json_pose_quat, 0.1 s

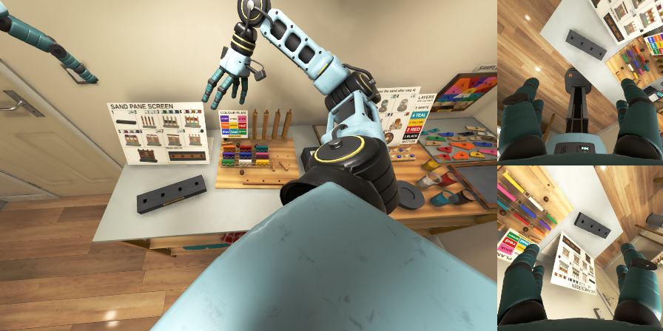R 458 -353 404, 16 40 -90, -8 92 39, 112, tips 19 -66 131, 19 66 131, -19 66 131, -19 -66 131. L 514 -25 563, 0 0 -100, 0 -100 0, 112, tips 19 66 131, 19 -66 131, -19 -66 131, -19 66 131. Base. Head -49 55. Camera 102 -58 709, 37 -42 -82, -75 -66 0
{"right": {"position": [0.458, -0.353, 0.404], "rotation": [0.088, -0.020, 0.975, 0.203], "gripper": 0.112, "thumb": [0.019, -0.066, 0.131], "index": [0.019, 0.066, 0.131], "middle": [-0.019, 0.066, 0.131], "ring": [-0.019, -0.066, 0.131]}, "left": {"position": [0.514, -0.025, 0.563], "rotation": [0.001, -1.000, 0.000, 0.001], "gripper": 0.112, "thumb": [0.019, 0.066, 0.131], "index": [0.019, -0.066, 0.131], "middle": [-0.019, -0.066, 0.131], "ring": [-0.019, 0.066, 0.131]}, "base": [0.000, 0.000, 0.000], "head": [-0.847, 0.966]}

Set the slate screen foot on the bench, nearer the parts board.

{"right": {"position": [0.482, -0.275, 0.340], "rotation": [0.076, -0.303, 0.942, 0.123]}}
